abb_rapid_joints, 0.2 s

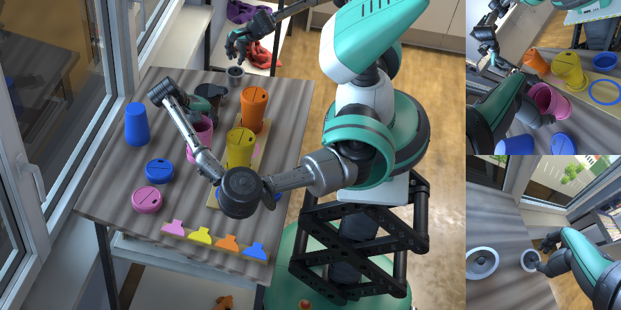R joints 120 79 -108 131 56 -89 93, 469 -321 106, 0 0 -100, 75 -66 0, 24, tips 15 27 124, 23 66 126, 6 66 126, -10 41 66, -21 39 60. L joints 100 42 -77 88 125 -90 -71, 480 98 163, -1 -2 -100, 52 85 -2, 65, tips 16 -8 124, 25 -87 126, 6 -88 125, -10 -43 56, -22 -42 50. Torso joints 183. Base. Camera 173 1259 1333, 12 -68 -72, -97 -23 5
T_ROB_R: MoveAbsJ [120.4,78.5,-108.2,130.5,55.9,-89.5,93.4], vmax, fine, tool0;
T_ROB_R: g_MoveTo 23.6;
T_ROB_R: Set_thumb [15.2,27.3,124.4];
T_ROB_R: Set_index [23.5,65.9,125.7];
T_ROB_R: Set_middle [6.0,65.9,125.5];
T_ROB_R: Set_ring [-9.7,40.6,66.0];
T_ROB_R: Set_little [-21.3,39.2,59.7];
T_ROB_L: MoveAbsJ [99.7,41.9,-77.4,88.4,124.8,-90.0,-71.3], vmax, fine, tool0;
T_ROB_L: g_MoveTo 65.0;
T_ROB_L: Set_thumb [15.8,-7.7,124.2];
T_ROB_L: Set_index [24.8,-86.9,125.6];
T_ROB_L: Set_middle [6.3,-88.4,124.7];
T_ROB_L: Set_ring [-10.1,-42.7,55.7];
T_ROB_L: Set_little [-21.9,-42.0,50.4];
Set_torso [182.8];
Set_base [0.0,0.0,0.0];

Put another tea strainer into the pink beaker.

T_ROB_R: MoveAbsJ [120.4,78.5,-108.3,130.5,56.0,-89.5,93.3], vmax, fine, tool0;
T_ROB_R: g_MoveTo 23.4;
T_ROB_R: Set_thumb [15.3,27.7,123.8];
T_ROB_R: Set_index [23.6,65.2,125.1];
T_ROB_R: Set_middle [6.0,65.7,125.1];
T_ROB_R: Set_ring [-9.7,40.8,66.1];
T_ROB_R: Set_little [-21.4,39.2,59.1];
T_ROB_L: MoveAbsJ [97.7,42.6,-79.7,86.5,123.5,-88.3,-75.6], vmax, fine, tool0;
T_ROB_L: g_MoveTo 50.2;
T_ROB_L: Set_thumb [20.3,-60.3,108.2];
T_ROB_L: Set_index [22.3,-61.5,122.5];
T_ROB_L: Set_middle [6.0,-60.9,118.9];
T_ROB_L: Set_ring [-10.6,-42.2,55.8];
T_ROB_L: Set_little [-21.5,-42.0,50.3];
